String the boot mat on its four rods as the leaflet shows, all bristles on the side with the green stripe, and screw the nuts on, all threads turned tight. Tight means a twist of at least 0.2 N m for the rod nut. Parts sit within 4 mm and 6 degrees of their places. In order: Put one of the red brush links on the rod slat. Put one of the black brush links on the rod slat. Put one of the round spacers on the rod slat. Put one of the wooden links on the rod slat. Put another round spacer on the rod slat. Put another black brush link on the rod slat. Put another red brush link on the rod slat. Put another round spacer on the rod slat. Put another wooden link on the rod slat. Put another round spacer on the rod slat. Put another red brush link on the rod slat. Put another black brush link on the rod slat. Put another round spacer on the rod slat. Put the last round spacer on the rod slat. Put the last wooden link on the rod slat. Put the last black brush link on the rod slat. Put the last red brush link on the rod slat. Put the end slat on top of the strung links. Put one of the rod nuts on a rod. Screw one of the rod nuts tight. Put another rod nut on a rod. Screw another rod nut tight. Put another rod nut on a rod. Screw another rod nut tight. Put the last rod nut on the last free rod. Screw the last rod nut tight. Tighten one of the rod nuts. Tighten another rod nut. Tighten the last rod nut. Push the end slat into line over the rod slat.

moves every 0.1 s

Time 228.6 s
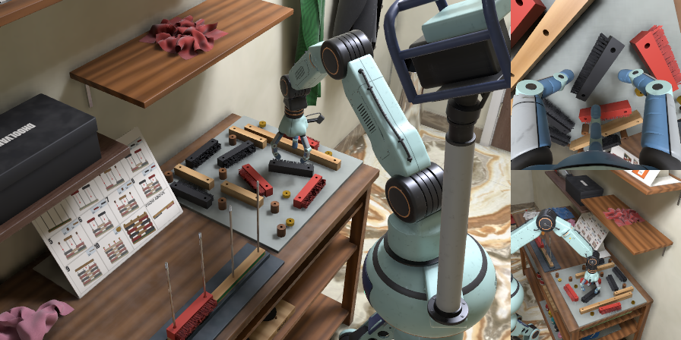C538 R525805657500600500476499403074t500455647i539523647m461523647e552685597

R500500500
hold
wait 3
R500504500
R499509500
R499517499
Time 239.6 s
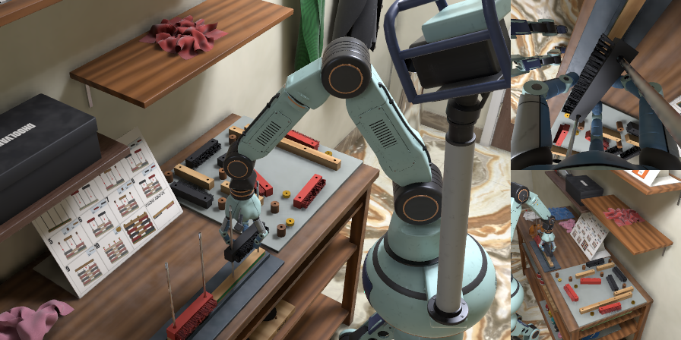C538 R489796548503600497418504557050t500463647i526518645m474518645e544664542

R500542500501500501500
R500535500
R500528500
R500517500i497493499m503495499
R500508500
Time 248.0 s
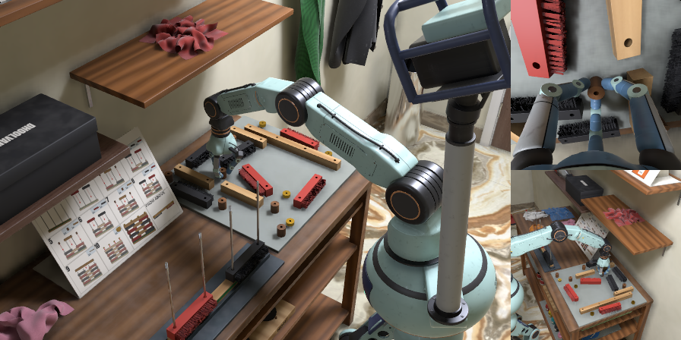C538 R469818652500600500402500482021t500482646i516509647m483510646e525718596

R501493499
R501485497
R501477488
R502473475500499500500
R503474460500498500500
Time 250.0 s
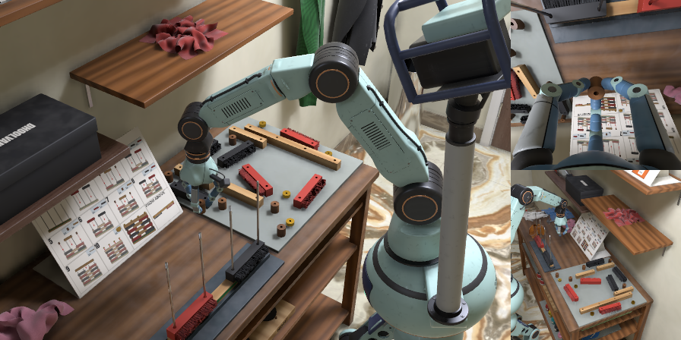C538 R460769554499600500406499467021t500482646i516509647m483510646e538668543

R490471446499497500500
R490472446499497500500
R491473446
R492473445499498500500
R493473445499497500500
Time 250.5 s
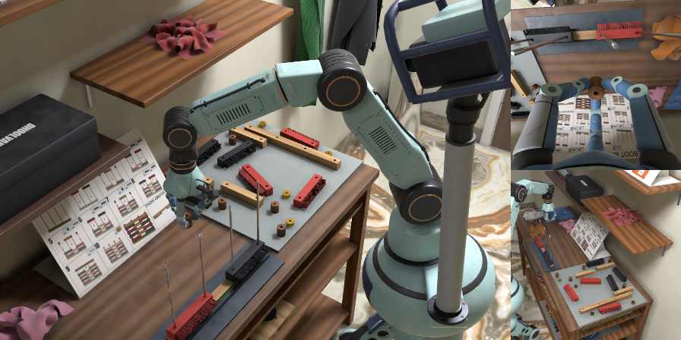C538 R455753523499600500407499463021t500482646i516509647m483510646e539667533

R494474445500497500500
R495476447500497500500
R496479453
R497486468499499500500
R498491480499499500500
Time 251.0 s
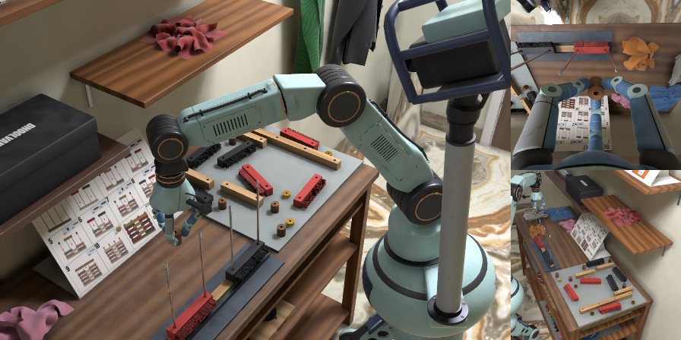C538 R452742497499600500409499459021t500482646i516509647m483510646e536670523

R499496491499499500500m504497498
hold
R500500500
hold
hold
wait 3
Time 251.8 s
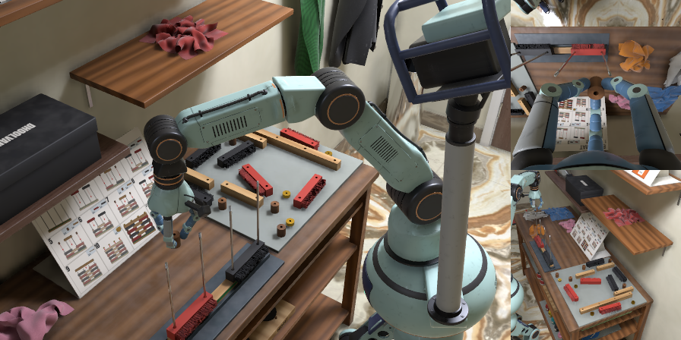C538 R452740495499600499409499458021t500481646i515509647m483509646e536671522

R497502497
R495504493
R492507489501500500500
R490509487
R492512489
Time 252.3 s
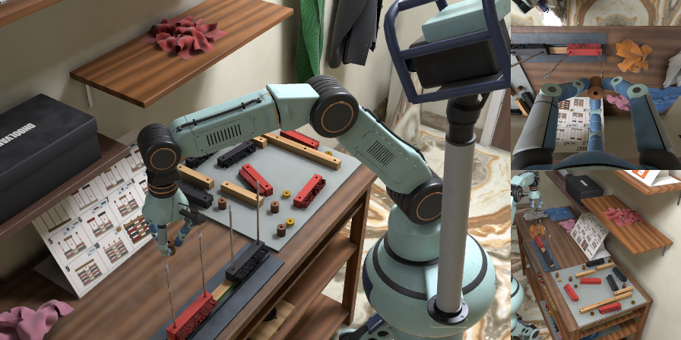C538 R449743491499600500409499458021t500481646i515509647m483509646e532675519

R494511493
R497508497500500500500
R500505500
hold
R500500500
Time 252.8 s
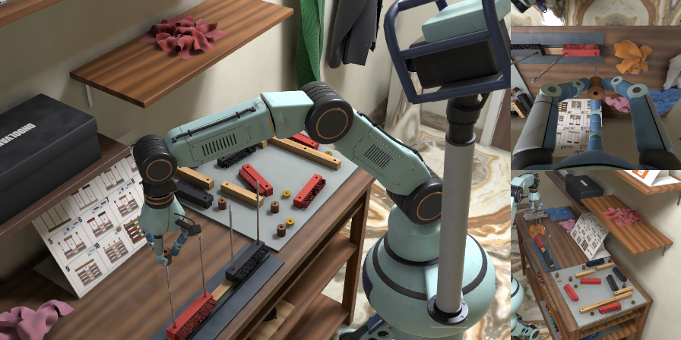C538 R448747489499600500409499458021t500481646i515509647m483509646e530676518

hold
Ri496496498m504499498
hold
R500502500
R500504500
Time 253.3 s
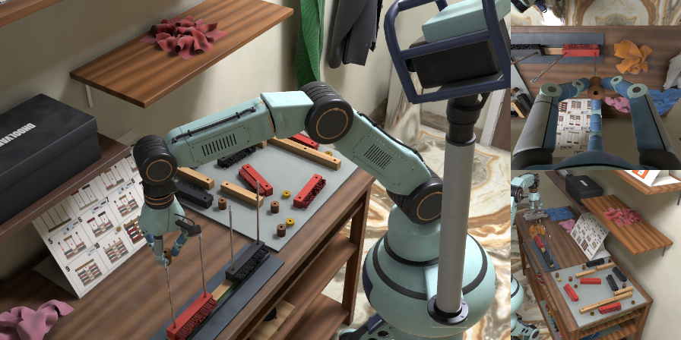C538 R448748489499600500409499458021t500481646i516508647m483510646e530677518

R500505500
R500505500
R500506500
R500505500
R500505500
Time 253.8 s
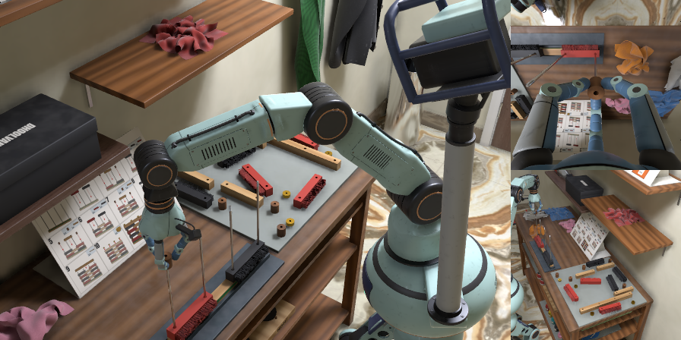C538 R448750489499600500409499458021t500481646i516508647m483510646e530677518

R500505500i495498498m503498499
hold
hold
hold
R500505499504500499500
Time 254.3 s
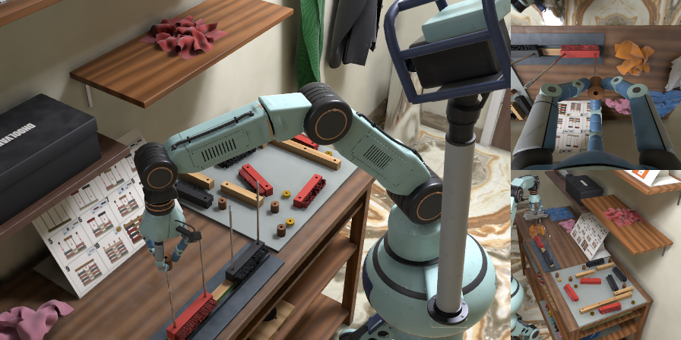C538 R448752489499600500409499458021t500481646i516509647m483510646e530677518

R500511498510500499500
R499519497517500498500
R499525496522501497500
R499531495524501497500
R500533496522500498500
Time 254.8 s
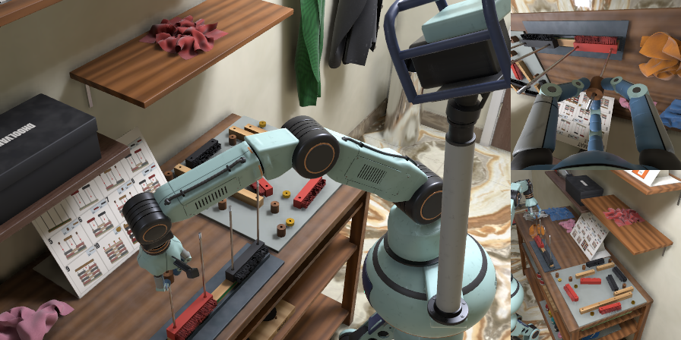C538 R447764488504593536409518462022t500481646i515509646m482510646e522689506

R500537498516500499500
R500541499509500499500i497498499m505498498
R500544500
R500545500501500500500
R500546500i496501500m505496498
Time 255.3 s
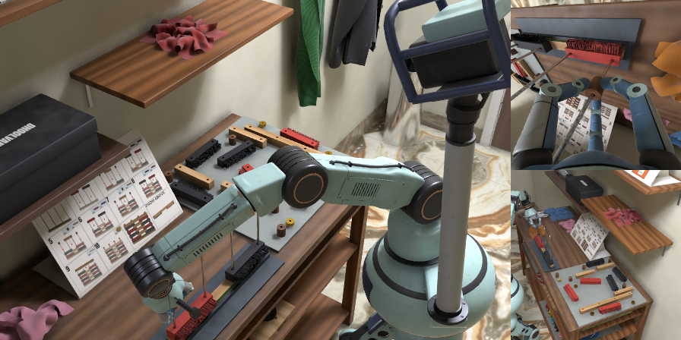C538 R448788488505588547409524465022t500481646i515507646m482511647e517703499

R500544500
R500537500
R500529500
R500518501
R500509501
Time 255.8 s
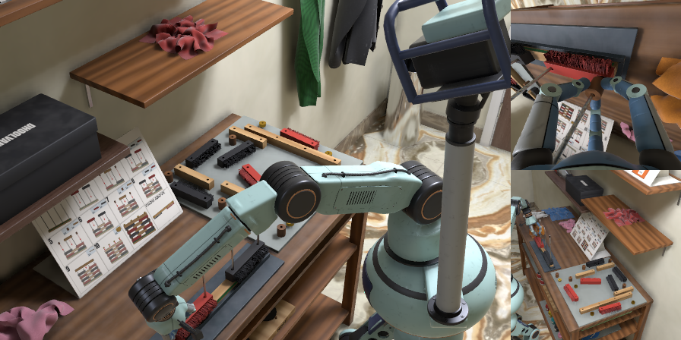C538 R448803488505588547409524465022t500481646i515509647m482510647e514711497

R499503500
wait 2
Rt500502499i497500499m504498498
Rt500501500i499500500m501499500
Rt500499500i501501500m499501500
Rt500497500i503502500m497502500
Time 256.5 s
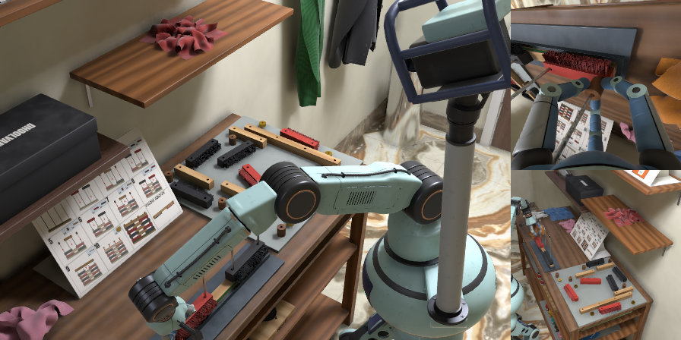C538 R447804488505588547409523465024t500480647i516509647m480511647e513712497

Rt500495500i505503500m496503500
Rt500491500i511506500m493504500
Rt500493500i508505500m496503500
hold
Ri504503500
Ri504502500
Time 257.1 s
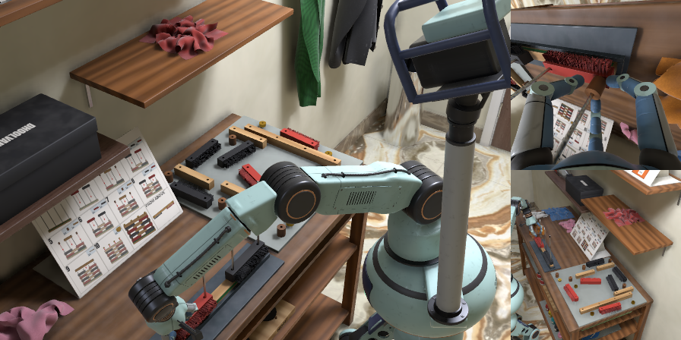C538 R447804488505588547409523465040t500472646i523513646m475514647e513712497

hold
Ri504502501
Ri500500501
hold
hold
R500493500
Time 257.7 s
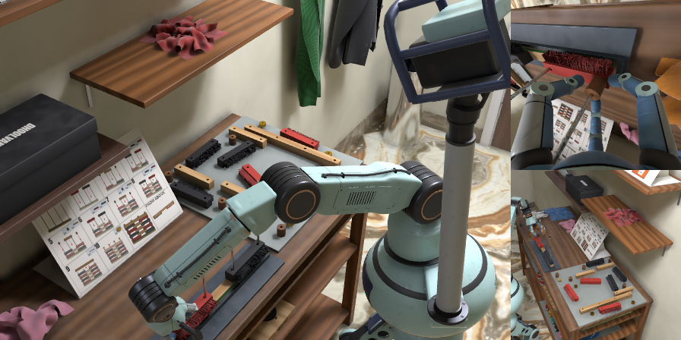C538 R447804488505588547409524465042t500471646i525515647m475514647e513712497

R500483500
R500468500
R501455500
R501446500
R500441501
